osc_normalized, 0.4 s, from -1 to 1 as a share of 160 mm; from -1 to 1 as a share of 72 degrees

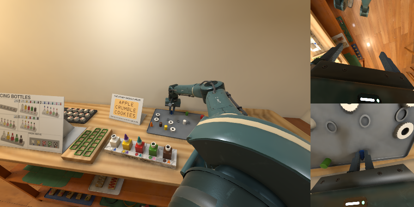R 442 -653 27, 6 -9 -99, 83 56 0, 14. L 316 156 280, 0 0 -100, 0 100 0, 110. Base. Head -48 31. Camera 89 -67 518, 57 -63 -52, -74 -67 0

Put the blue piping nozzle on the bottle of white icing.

[0.003, 0.015, 0.112, 0.000, 0.000, 0.000, 0.99, 0.000, 0.000, 0.000, 0.000, 0.000, 0.000, -1.00, 0.000, 0.000, 0.000, 0.000, 0.000]
